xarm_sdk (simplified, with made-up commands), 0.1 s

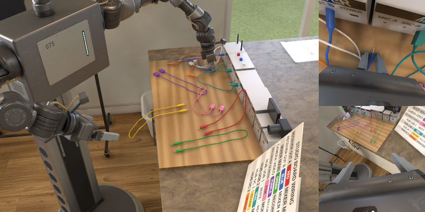R 432 -145 357, 4 75 -66, 100 -6 0, 110. L 256 778 26, 18 15 -97, 66 -75 0, 20. Base. Camera 1078 -603 1028, -52 59 -62, 77 63 -6
right.set_servo_cartesian([431.9, -144.6, 357.2, -179.9, -48.6, 86.4])
right.set_gripper_position(850)
left.set_servo_cartesian([255.8, 777.6, 26.0, 179.9, -13.5, 41.4])
left.set_gripper_position(154)
base.move(0.0, 0.0, 0.0)

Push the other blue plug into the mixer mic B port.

right.set_servo_cartesian([431.9, -144.5, 357.2, -179.9, -48.6, 86.4])
left.set_servo_cartesian([248.0, 770.6, 25.8, 179.8, -13.4, 41.5])
left.set_gripper_position(155)
